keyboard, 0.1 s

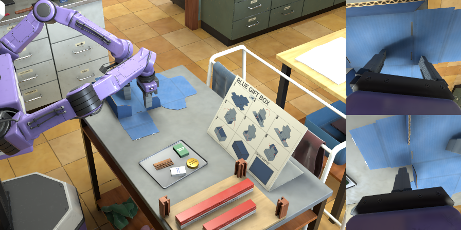R -114 1081 1394, 1 100 1, -44 0 90, 0. L -217 1125 1549, 1 100 0, -20 0 98, 90. Base. Camera 1140, -1 63 77, 100 1 0

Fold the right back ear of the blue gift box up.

R> a14 f5 w13 q3 z20 L> r3
